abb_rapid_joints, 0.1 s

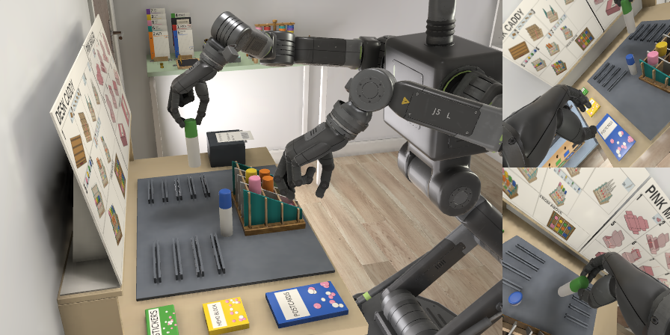R joints 99 9 -72 68 56 -88 54, 628 -3 268, 1 0 -100, 100 0 1, 19, tips 14 31 124, 24 67 125, 6 62 124, -11 42 56, -22 42 51. L joints 126 79 -105 115 88 -68 24, 451 339 240, 0 0 -100, -97 26 0, 36, tips 15 -21 125, 24 -72 125, 7 -72 126, -10 -40 66, -22 -39 59. Torso joints 254. Base. Camera 693 1106 676, -17 -88 -44, -98 19 -2
T_ROB_R: MoveAbsJ [98.9,9.2,-71.7,68.1,55.7,-87.9,54.1], vmax, fine, tool0;
T_ROB_R: g_MoveTo 18.7;
T_ROB_R: Set_thumb [14.3,31.2,123.9];
T_ROB_R: Set_index [23.9,67.4,125.2];
T_ROB_R: Set_middle [6.0,62.5,124.4];
T_ROB_R: Set_ring [-10.5,42.4,56.2];
T_ROB_R: Set_little [-21.9,41.9,51.3];
T_ROB_L: MoveAbsJ [126.0,78.7,-105.2,115.3,88.1,-67.6,23.7], vmax, fine, tool0;
T_ROB_L: g_MoveTo 36.2;
T_ROB_L: Set_thumb [14.6,-20.9,124.5];
T_ROB_L: Set_index [24.2,-71.7,125.4];
T_ROB_L: Set_middle [6.5,-72.5,125.6];
T_ROB_L: Set_ring [-9.9,-40.2,65.7];
T_ROB_L: Set_little [-21.8,-39.1,59.2];
Set_torso [253.8];
Set_base [0.0,0.0,0.0];

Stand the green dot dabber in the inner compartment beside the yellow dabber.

T_ROB_R: MoveAbsJ [98.7,14.2,-71.8,84.4,57.8,-94.6,63.6], vmax, fine, tool0;
T_ROB_R: g_MoveTo 3.7;
T_ROB_R: Set_thumb [17.2,52.1,117.0];
T_ROB_R: Set_index [22.0,55.1,121.7];
T_ROB_R: Set_middle [5.8,55.2,121.0];
T_ROB_R: Set_ring [-10.7,42.7,55.9];
T_ROB_R: Set_little [-21.5,41.9,51.3];
T_ROB_L: MoveAbsJ [126.1,78.7,-105.1,115.2,88.2,-67.7,23.6], vmax, fine, tool0;
T_ROB_L: g_MoveTo 36.4;
T_ROB_L: Set_thumb [14.7,-20.2,124.5];
T_ROB_L: Set_index [24.2,-71.4,125.4];
T_ROB_L: Set_middle [6.5,-72.4,125.5];
T_ROB_L: Set_ring [-10.0,-40.3,65.7];
T_ROB_L: Set_little [-21.6,-39.1,59.3];
Set_base [0.0,-0.1,0.0];
